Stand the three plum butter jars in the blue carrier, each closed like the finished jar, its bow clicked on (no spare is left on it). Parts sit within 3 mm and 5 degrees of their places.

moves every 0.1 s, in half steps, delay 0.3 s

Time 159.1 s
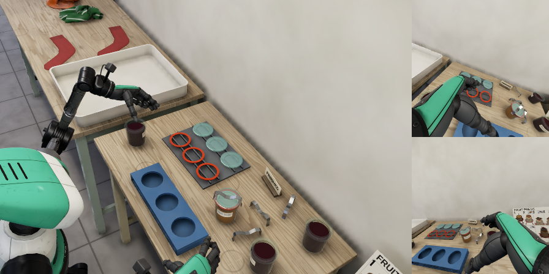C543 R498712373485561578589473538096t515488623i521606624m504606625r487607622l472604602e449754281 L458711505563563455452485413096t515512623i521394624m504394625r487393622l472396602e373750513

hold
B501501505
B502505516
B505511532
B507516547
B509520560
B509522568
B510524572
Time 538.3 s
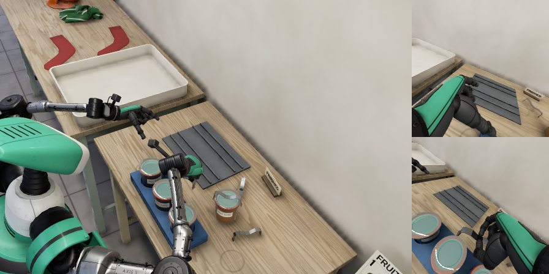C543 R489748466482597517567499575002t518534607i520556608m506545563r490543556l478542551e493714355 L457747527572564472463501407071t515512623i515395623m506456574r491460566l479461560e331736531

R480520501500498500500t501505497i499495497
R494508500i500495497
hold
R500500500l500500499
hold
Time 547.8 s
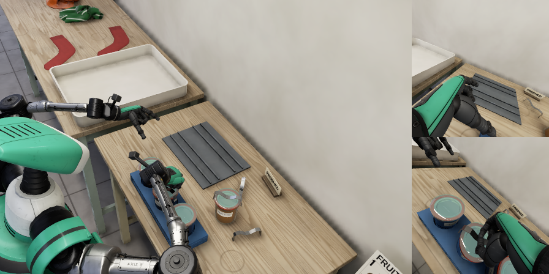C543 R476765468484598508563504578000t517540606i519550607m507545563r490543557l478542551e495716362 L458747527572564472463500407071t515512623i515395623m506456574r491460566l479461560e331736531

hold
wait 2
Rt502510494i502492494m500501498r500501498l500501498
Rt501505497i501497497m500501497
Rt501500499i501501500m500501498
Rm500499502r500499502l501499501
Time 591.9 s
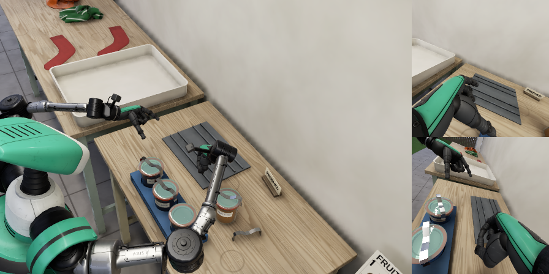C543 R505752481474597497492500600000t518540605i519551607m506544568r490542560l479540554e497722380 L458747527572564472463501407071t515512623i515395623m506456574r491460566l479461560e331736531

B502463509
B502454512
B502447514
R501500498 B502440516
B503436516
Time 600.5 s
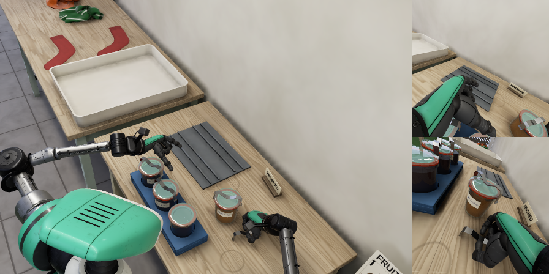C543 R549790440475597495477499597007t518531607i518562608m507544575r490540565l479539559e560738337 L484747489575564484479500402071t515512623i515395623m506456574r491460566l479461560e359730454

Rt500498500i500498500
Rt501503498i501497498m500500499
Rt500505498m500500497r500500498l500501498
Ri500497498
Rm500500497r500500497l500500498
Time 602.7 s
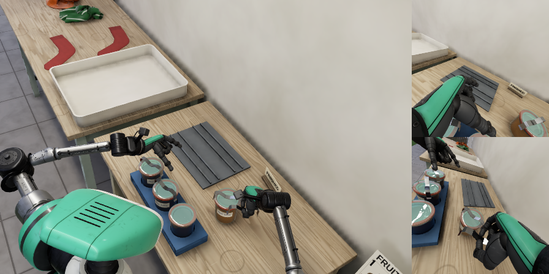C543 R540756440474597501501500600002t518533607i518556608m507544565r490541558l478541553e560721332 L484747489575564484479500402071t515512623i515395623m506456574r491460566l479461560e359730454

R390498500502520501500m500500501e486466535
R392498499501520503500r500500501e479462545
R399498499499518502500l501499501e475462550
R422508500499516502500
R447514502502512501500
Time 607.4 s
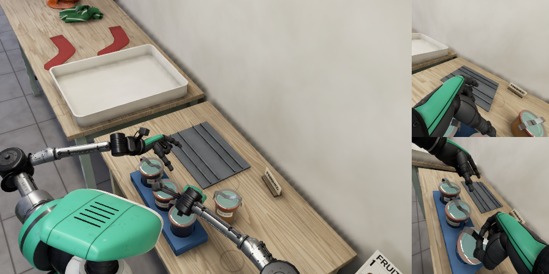C543 R493758441479597507532500595002t518533607i518556608m507545563r490543556l478542551e552707350 L484747489575564484479500402071t515512623i515395623m506456574r491460566l479461560e359730454

R501524498
R501518498t500504498i501496498e498500504
R500510500t500502499i500498499
Rt500499500i500501500
Rt500498500
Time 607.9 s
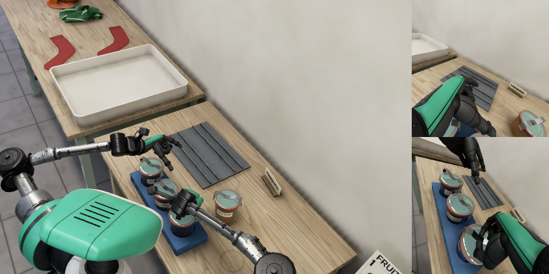C543 R492765441485599503532502595002t517533607i518556608m507545563r490543556l478542551e550708355 L484747489575564484479500402071t515512623i515395623m506456574r491460566l479461560e359730454

Rt500497500i500502500
Rt500497500i499503500
Rt500495500i499508500m500500502r500499501l500499501
Ri499510500m500499505r500499502
Rt500499500i499507500m500498507r500498506l501498505
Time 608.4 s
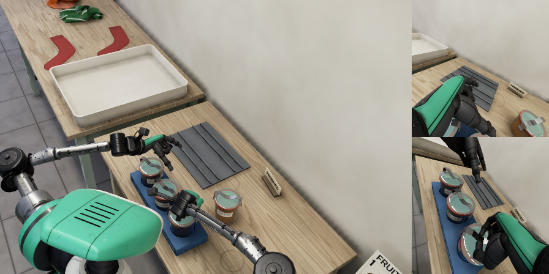C543 R492766442485599503532502595004t517532607i519557608m507545563r490543556l478542551e550707355 L484747489575564484479500402071t515512623i515395623m506456574r491460566l479461560e359730454

Ri500502500m500499507r500499504l501499504
R499498497m499500506r500498504l501498504
R502492496r500498503l500500504
R504486495r500499503l500500504
Rm500500501
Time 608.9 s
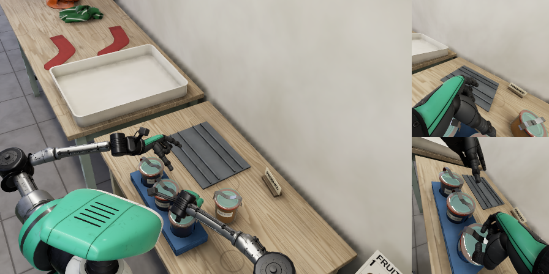C543 R492766442485599503532502595012t517528607i517567608m507543570r490541561l479540555e550707355 L484747489575564484479500402071t515512623i515395623m506456574r491460566l479461560e359730454

Rr500500502
Rr500500502
Rt500505500i500495500r500501502
hold
R500498500i500495500
Ri501494500
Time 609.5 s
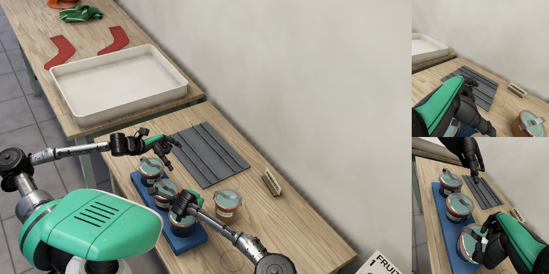C543 R492764441485599503532502595011t517529607i518566608m506543574r490539565l478539560e550707354 L484747489575564484479500402071t515512623i515395623m506456574r491460566l479461560e359730454

hold
Rt500501500i501494500
Rt500502500i500494500
Rt500503499i500494499
Rt500503499
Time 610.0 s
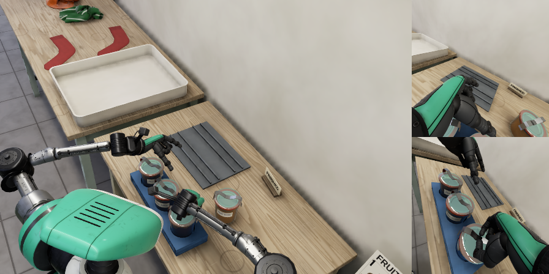C543 R492764441485599503532502595002t517534607i519558608m506543574r490540566l479539560e550707354 L484747489575564484479500402071t515512623i515395623m506456574r491460566l479461560e359730454

Rt500503499
Rt500503500
Rt500504500i500499500
Rt500504500
Rt500504500
Rt500501499i500497498r500500499l500500499
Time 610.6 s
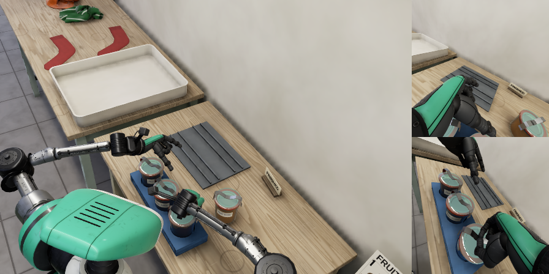C543 R492764441485599503532502595000t517538606i519552608m506543574r490540566l479539560e550707354 L484747489575564484479500402071t515512623i515395623m506456574r491460566l479461560e359730454

Rt501502499i501496498m500500497r500500497l500500498
Rl501500497
Rm500500497r500500497
Rt500502499m500500497r500500497l500501498
Rl500501498
Rm500501498r499501498
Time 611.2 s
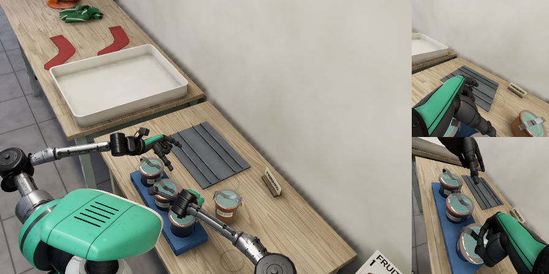C543 R492764441485599503532502595000t518540607i519551608m506543571r490540564l479539557e550707354 L484747489575564484479500402071t515512623i515395623m506456574r491460566l479461560e359730454

hold
Ri500498499
hold
hold
Rt500501498
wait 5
R501508498
R501514498
R501518498
R499520497
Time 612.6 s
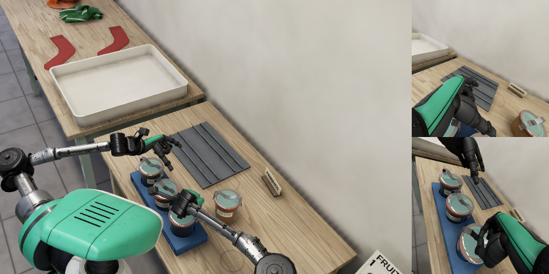C543 R492764441485599503532502595000t517539606i519551608m506544568r490541561l479540555e550707354 L484747489575564484479500402071t515512623i515395623m506456574r491460566l479461560e359730454

R499526497498500499500t501505498i501497498
R499532497t502511496i502492496
Rt502516493i502487493m500500498r500501498l500500498
Rm500500497r500501497
R500518500l500501498
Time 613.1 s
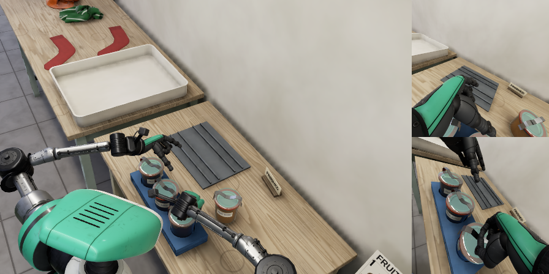C543 R492766441486599505533500595000t517539604i520550606m506544568r490541561l479540555e551708354 L484747489575564484479500402071t515512623i515395623m506456574r491460566l479461560e359730454

R500508500m500500497r500501497l500501498
R500492500i502487493
R500478500m500501498r500501498
R500470500t503515491i503487491l500500499e495484496
R498472499e495482496
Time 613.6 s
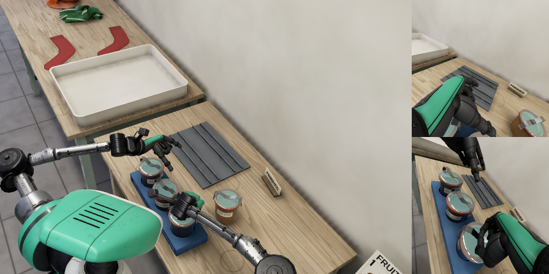C543 R492766441486599504533501595000t517540605i520550606m506544565r490542558l478541553e551708354 L484747489575564484479500402071t515512623i515395623m506456574r491460566l479461560e359730454

R498482499t503515490m500500499
R500492500
hold
hold
Rt502511493i502490493m500501498r500501498l500501498
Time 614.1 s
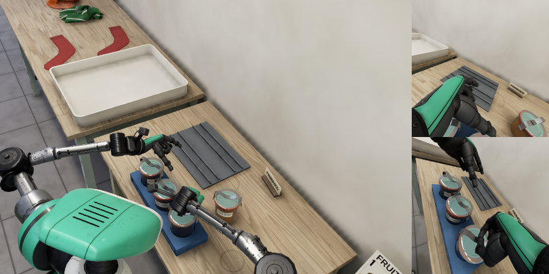C543 R492761441486599503532502595000t517541606i519550607m506545563r490543556l478542551e550705353 L484747489575564484479500402071t515512623i515395623m506456574r491460566l479461560e359730454

Rt501506497i501495497m500501497
Rt501501499i501500499m500501498
Rt500500499m500499502r500500501l501499502
Rm500498505r500499504l501499503
Ri500499499m500498506r500498504l501498504
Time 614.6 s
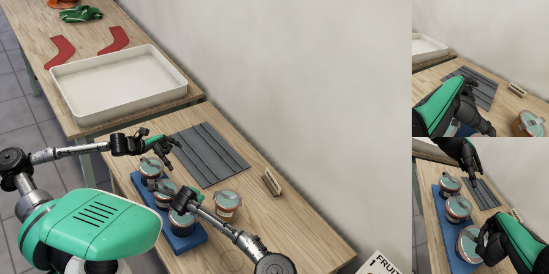C543 R492761441486599503532502595000t517541606i520550607m506546561r490543555l477542550e550705353 L484747489575564484479500402071t515512623i515395623m506456574r491460566l479461560e359730454

Rt501501499r500498504l501499503
Rm500500503l501499502
hold
Rr500500501l500500501
Rm500500501
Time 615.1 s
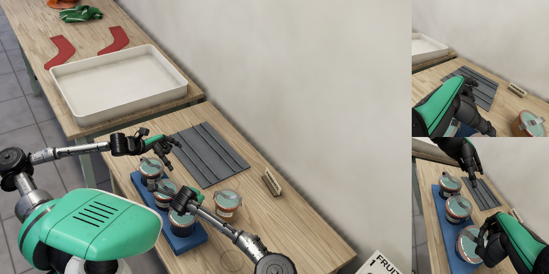C543 R492761441486599503532502595000t517540606i520552607m506544565r490542558l478541553e550705353 L484747489575564484479500402071t515512623i515395623m506456574r491460566l479461560e359730454

hold
hold
hold
hold
hold
hold
hold
hold
Rt500502500i500498500
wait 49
Ri500499499
hold
hold
hold
hold
hold
hold
hold
hold
hold
hold
hold
R505488498501502503500t501499502i500501502 L489490506
R510476496504506506500t500483514i496517515m500500502r500500502l501500502 L473478513
R522470489510512513500t498460519i495543519m500499504r500500503l501499504 L454460522
R529470486514518519500t498454514i497549512m500500506r500501503 L441450528
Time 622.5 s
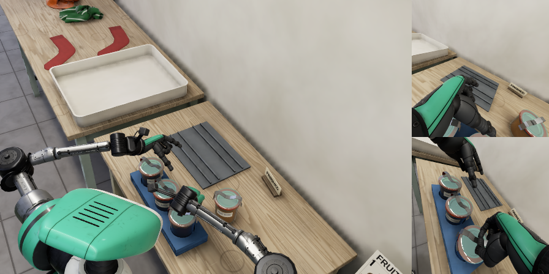C543 R492761441486599503532502595000t517540606i519552608m506544568r490541560l478540555e550705353 L484747489575564484479500402071t515512623i515395623m506456574r491460566l479461560e359730454

R537470483516522524500t499464503r500500502l500499503 L441450528
R539470484516524524500t499482497i501515496r500500502 L451458523
R541470484516524524500 L467472517
R541470484516522524500r500499501e519516439 L481484509
R541470484518522525500t500499500r500499501e513514436 Le497504497
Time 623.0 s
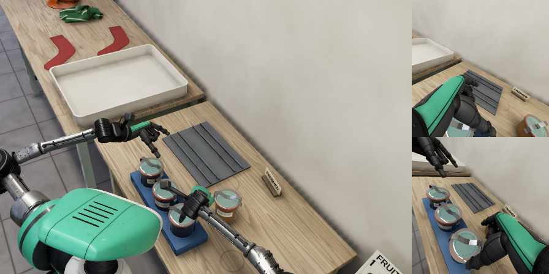C543 R499753438472595517546498589065t516492624i516601625m506544574r490542564l479539559e555707343 L471737496575564484479500402071t515512623i515395623m506456574r491460566l479461560e352725447

R539468484518524525500 L497496501
R537470483516524524500
R537468485516522524500
R531476487513520521500
R526480489511516515500
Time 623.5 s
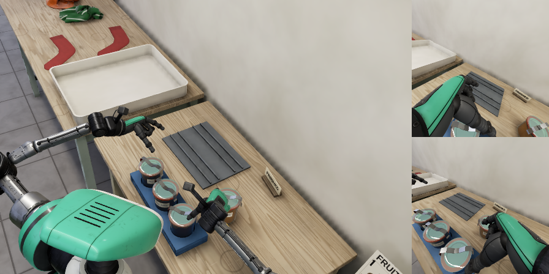C543 R509744435459583538564497576071t515487623i516603625m506544574r490541566l479539559e559712327 L467734498575564484478500402071t515512623i515395623m506456574r491460566l479461560e351724445

R516486493509510510500
R509492495504506506500
hold
L501500498
hold
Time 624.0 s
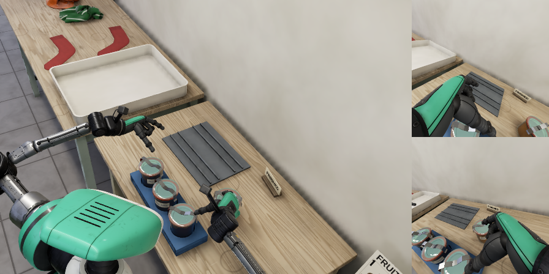C543 R515739433454572552574499567071t515487623i516603625m506544574r490540566l479539559e560716316 L467733497575564484478500402071t515512623i515395623m506456574r491460566l479461560e350724445

hold
hold
hold
hold
hold
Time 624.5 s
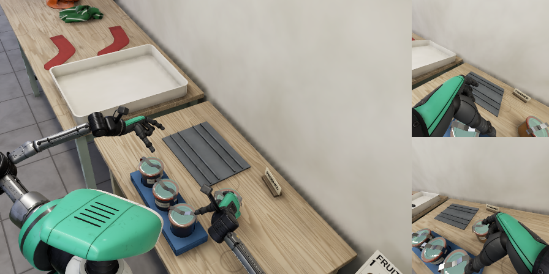C543 R516738432454571553575500566071t515487623i516603625m506544574r490541566l479539559e559716316 L467734497575564484478500402071t515512623i515395623m506456574r491460566l479461560e351724445

hold
hold
hold
hold
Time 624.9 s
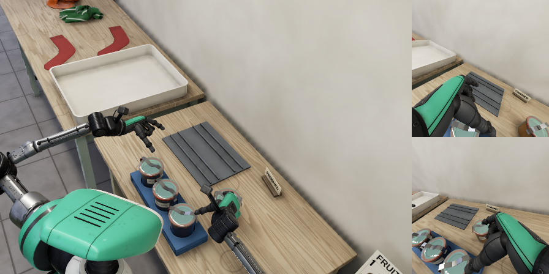C543 R516738432454571553575500566071t515487623i516603625m506544574r490540566l479539559e559716316 L467734497575564484478500402071t515512623i515395623m506456574r491460566l479461560e351724445

hold
hold
hold
hold
hold
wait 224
done
